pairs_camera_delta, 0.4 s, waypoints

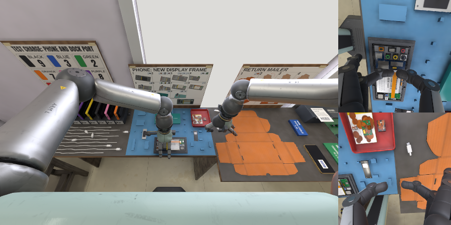R 258 105 720, -1 58 81, 100 1 0, 27, tips 0 -23 129, 23 102 129, 0 21 131, -23 103 129. L -23 170 744, 0 59 81, 0 -81 59, 3, tips 0 12 129, 23 -78 145, 0 -9 131, -23 -85 143. Base. Head 0 54. Camera 724, 0 -59 -81

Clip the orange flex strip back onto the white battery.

R: position x=+0 y=+0 z=+0 rotation rx=+0.2 ry=+0.1 rz=-0.1 thumb thumb_x=+0 thumb_y=+0 thumb_z=+0 index index_x=+0 index_y=+0 index_z=+0 middle middle_x=+0 middle_y=+0 middle_z=+0 ring ring_x=+0 ring_y=+1 ring_z=-1 | L: position x=+0 y=+6 z=+6 rotation rx=+0.1 ry=+0.5 rz=+0.3 grip=-2 thumb thumb_x=+0 thumb_y=-4 thumb_z=-3 index index_x=+0 index_y=+0 index_z=+0 middle middle_x=+0 middle_y=+5 middle_z=-3 ring ring_x=+0 ring_y=-5 ring_z=-3 | base forward=+0 left=-1 turn_left=+0.0 | head pan=+0.2 tilt=+0.0
